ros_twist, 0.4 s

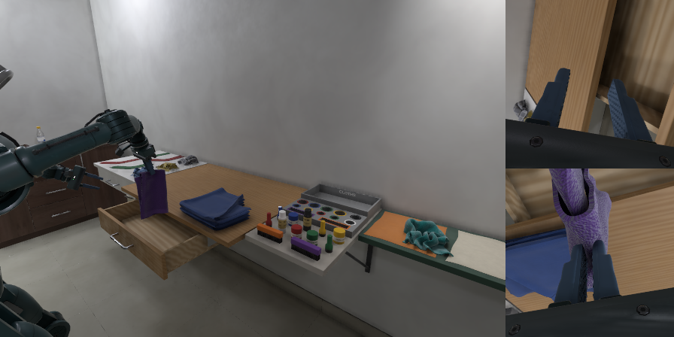R 565 7 1067, 28 8 -96, -1 100 8, 8. L 458 353 962, 84 -30 -46, -48 2 -88, 40. Base. Camera 33 -1056 1403, 72 64 -29, 66 -75 -1

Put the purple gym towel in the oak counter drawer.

right_twist: {linear: {x: 0.007, y: 0.103, z: -0.046}, angular: {x: 0.10, y: 0.03, z: -0.02}}
right_gripper: {position: 0.004}
left_twist: {linear: {x: 0.000, y: 0.000, z: 0.000}, angular: {x: 0.00, y: 0.00, z: 0.00}}
left_gripper: {position: 0.040}
cmd_vel: {linear: {x: 0.000, y: 0.000}, angular: {z: 0.000}}
